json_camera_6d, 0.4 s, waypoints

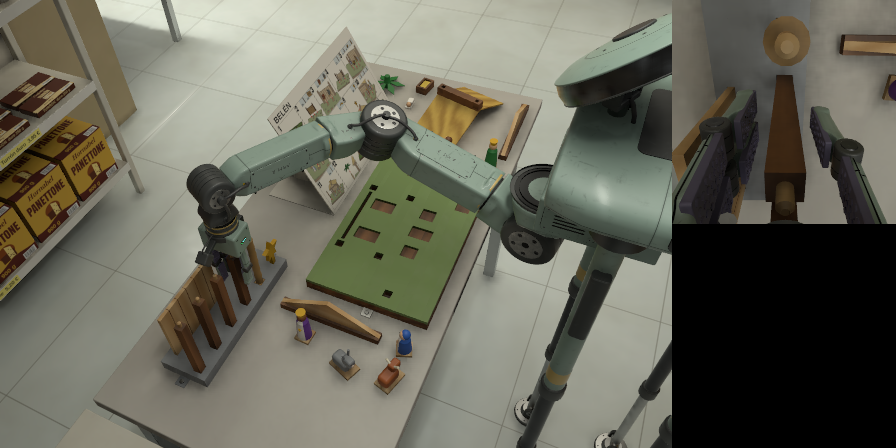R -207 100 1287, 7 67 74, 90 28 -33, 40. Base. Camera 1142, -7 -67 -74
{"arm": {"position": [-0.207, 0.100, 1.287], "rotation": [0.434, -0.690, 0.580, 0.899, 0.284, -0.334], "gripper": 0.040}, "base": [0.000, 0.000, 0.000]}

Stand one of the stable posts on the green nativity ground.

{"arm": {"position": [-0.207, 0.102, 1.289], "rotation": [0.434, -0.689, 0.581, 0.899, 0.285, -0.334], "gripper": 0.000}, "base": [0.000, 0.000, 0.000]}
